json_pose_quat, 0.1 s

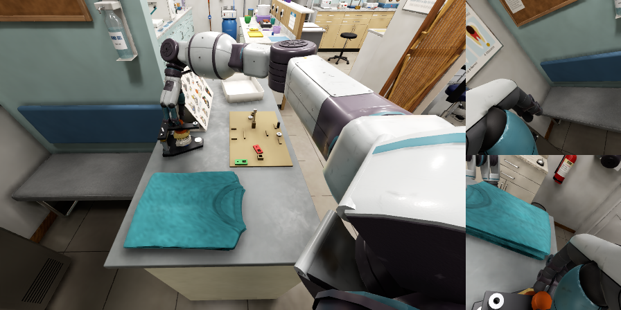R 768 -363 140, 0 -2 -100, -43 90 -1, 22, tips 22 36 153, 34 78 155, 9 79 154. L 721 176 466, 1 0 -100, -100 0 -1, 119, tips 22 14 152, 30 -130 154, 6 -130 154. Base. Head -47 45. Camera 167 -58 574, 48 -51 -71, -73 -68 0
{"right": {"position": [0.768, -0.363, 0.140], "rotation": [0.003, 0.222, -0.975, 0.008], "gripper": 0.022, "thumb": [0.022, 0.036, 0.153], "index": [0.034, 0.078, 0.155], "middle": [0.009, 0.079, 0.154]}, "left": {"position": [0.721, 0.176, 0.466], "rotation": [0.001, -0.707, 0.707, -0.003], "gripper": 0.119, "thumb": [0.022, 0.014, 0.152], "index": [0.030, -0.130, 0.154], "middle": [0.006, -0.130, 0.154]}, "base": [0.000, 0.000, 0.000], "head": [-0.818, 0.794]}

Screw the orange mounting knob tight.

{"right": {"position": [0.766, -0.364, 0.140], "rotation": [-0.001, -0.016, -1.000, 0.008], "gripper": 0.007, "thumb": [0.024, 0.052, 0.149], "index": [0.032, 0.070, 0.153], "middle": [0.008, 0.071, 0.151]}, "left": {"position": [0.721, 0.175, 0.466], "rotation": [0.002, -0.707, 0.707, -0.002]}}
